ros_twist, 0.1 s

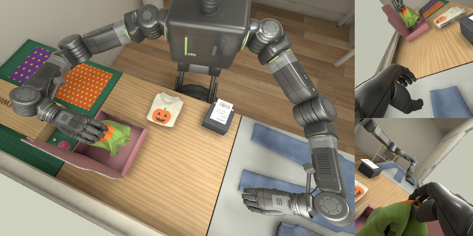R 504 -303 236, 10 46 -88, 17 87 47, 0, tips 17 49 120, 28 57 126, 4 55 125, -13 50 121, -28 53 109. L 603 282 117, 1 -8 -100, -11 99 -8, 47, tips 15 -16 125, 21 -77 126, 4 -78 125, -13 -78 122, -27 -80 110. Base. Camera 613 -1 779, -36 -8 -93, -19 98 -1

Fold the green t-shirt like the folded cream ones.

right_twist: {linear: {x: 0.000, y: 0.000, z: 0.000}, angular: {x: 0.00, y: 0.00, z: 0.00}}
right_gripper: {position: 0.000}
right_thumb: {thumb_x: 0.000, thumb_y: 0.000, thumb_z: 0.000}
right_index: {index_x: 0.000, index_y: 0.000, index_z: 0.000}
right_middle: {middle_x: 0.000, middle_y: 0.000, middle_z: 0.000}
right_ring: {ring_x: 0.000, ring_y: 0.000, ring_z: 0.000}
right_little: {little_x: 0.000, little_y: 0.000, little_z: 0.000}
left_twist: {linear: {x: 0.000, y: 0.000, z: 0.000}, angular: {x: 0.00, y: 0.00, z: 0.00}}
left_gripper: {position: 0.047}
left_thumb: {thumb_x: 0.000, thumb_y: 0.000, thumb_z: 0.000}
left_index: {index_x: 0.000, index_y: 0.000, index_z: 0.000}
left_middle: {middle_x: 0.000, middle_y: 0.000, middle_z: 0.000}
left_ring: {ring_x: 0.000, ring_y: 0.000, ring_z: 0.000}
left_little: {little_x: 0.000, little_y: 0.000, little_z: 0.000}
cmd_vel: {linear: {x: 0.000, y: 0.000}, angular: {z: 0.00}}
